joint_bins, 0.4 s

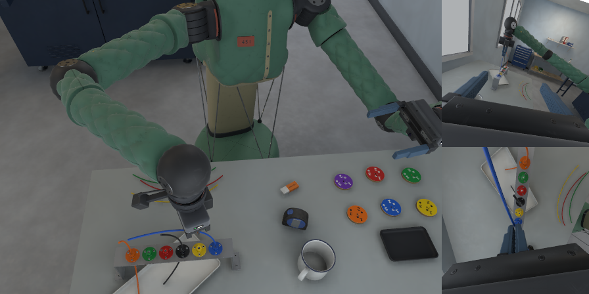R joints 108 48 -91 77 -82 104 -68, 891 -414 278, 0 -2 -100, -99 -13 0, 3. L joints 58 22 -20 95 -69 74 -31, 821 65 355, -3 -100 -7, -100 3 8, 110. Torso joints 550. Camera 1207 -436 942, -60 17 -78, 27 96 0

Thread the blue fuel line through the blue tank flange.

127 129 128 129 128 127 128 14 128 128 128 128 128 128 128 255 128
